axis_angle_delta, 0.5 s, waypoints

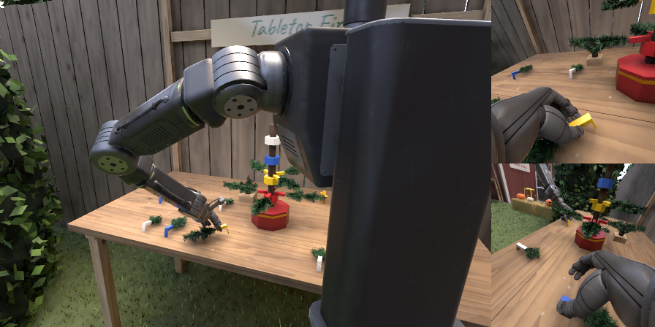R 382 -271 101, -45 24 -86, 49 87 -1, 45, tips 13 11 104, 20 68 105, 5 68 106, -8 34 55, -18 33 50. L 452 228 45, 8 -50 -86, -99 -15 0, 7, tips 12 -29 104, 19 -48 105, 5 -49 105, -8 -34 48, -18 -33 44. Base. Camera -407 276 541, 94 -16 -29, -16 -99 0

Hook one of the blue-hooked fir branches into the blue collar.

right position: 3.9 -2.0 -2.1; rotation: 0.60 -0.80 -0.01 0.6; gripper: 4.5; thumb: 0.0 0.0 0.0; index: 0.0 0.0 0.1; middle: 0.0 -0.1 0.0; ring: 0.0 0.0 0.0; little: 0.0 0.0 0.0
left position: 2.7 -5.2 10.3; rotation: 0.86 0.24 0.44 6.3; gripper: 0.0; thumb: 0.2 -1.5 -0.5; index: -0.1 0.8 -0.3; middle: 0.0 0.6 -0.3; ring: -0.1 -0.2 -0.1; little: 0.0 -0.2 -0.1
base: 0.0 0.0 0.0
